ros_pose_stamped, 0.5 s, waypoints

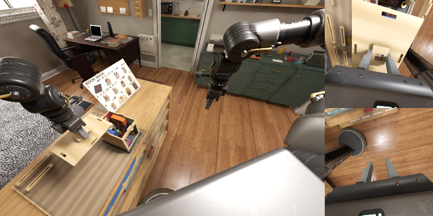R 420 -360 321, 0 0 -100, 76 -65 0, 37. L 467 234 278, 0 0 -100, -68 -73 0, 39. Base. Head -18 48. Camera 125 -25 718, 63 -21 -74, -31 -95 0
right_pose: {position: {x: 0.4203, y: -0.3602, z: 0.3208}, orientation: {x: 0.908, y: 0.420, z: 0.002, w: 0.000}}
right_gripper: {position: 0.0366}
left_pose: {position: {x: 0.4674, y: 0.2344, z: 0.2784}, orientation: {x: -0.931, y: 0.365, z: 0.001, w: 0.001}}
left_gripper: {position: 0.0391}
base: {forward: 0.0000, left: 0.0000, turn_left: 0.000}
head: {pan: -0.319, tilt: 0.839}

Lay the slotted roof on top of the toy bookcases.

right_pose: {position: {x: 0.4205, y: -0.3598, z: 0.3208}, orientation: {x: 0.908, y: 0.420, z: 0.002, w: 0.000}}
left_pose: {position: {x: 0.5096, y: 0.1781, z: 0.2665}, orientation: {x: -1.000, y: -0.024, z: -0.001, w: 0.000}}
left_gripper: {position: 0.0294}
head: {pan: -0.318, tilt: 0.838}
